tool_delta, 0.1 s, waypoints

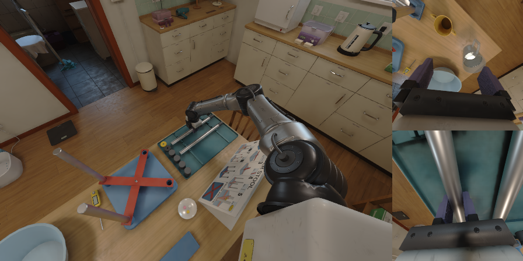R -15 783 571, 0 100 0, 65 0 -76, 24. L -311 498 -301, 0 100 0, -38 0 -92, 94. Base. Camera 808, 0 81 58, 100 0 0

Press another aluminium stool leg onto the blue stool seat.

R457497440499483500490 L500500500 B500499500
